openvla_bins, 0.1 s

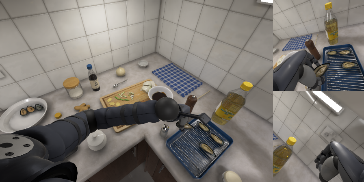R 524 41 424, 24 40 88, 56 -80 21, 0, tips 21 44 80, 17 48 125, 6 44 74, -10 40 66, -22 39 60. L 208 145 556, 26 78 57, -51 61 -61, 20, tips 15 -21 124, 15 -69 125, 7 -44 66, -10 -42 59, -22 -41 53. Base. Head 25 46. Camera 650, 0 -70 -72

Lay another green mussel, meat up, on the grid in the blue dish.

128 128 128 128 128 128 0 128 128 128 128 128 128 128 128 128 128 128 128 128 128 128 141 141 125 130 139 137 16 128 128 128 128 128 128 128 128 128 128 128 128 128 128 128 128 128 128 128 128
